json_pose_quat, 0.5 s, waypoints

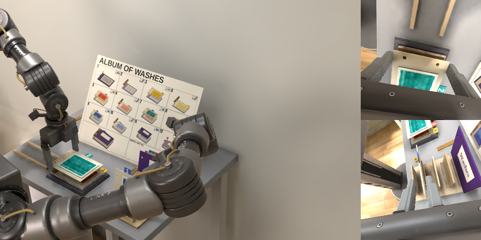R 478 -227 153, -28 67 -68, 96 16 -24, 20. L 408 118 57, 0 0 -100, 99 16 0, 99. Camera -325 -1206 1136, 57 61 -54, 72 -69 -2
{"right": {"position": [0.478, -0.227, 0.153], "rotation": [0.364, -0.628, -0.668, -0.162], "gripper": 0.020}, "left": {"position": [0.408, 0.118, 0.057], "rotation": [0.001, -0.648, -0.762, -0.001], "gripper": 0.099}}

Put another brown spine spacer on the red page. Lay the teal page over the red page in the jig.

{"right": {"rotation": [0.365, -0.628, -0.668, -0.162]}, "left": {"position": [0.409, 0.116, 0.050], "rotation": [0.001, -0.651, -0.759, -0.001], "gripper": 0.096}}
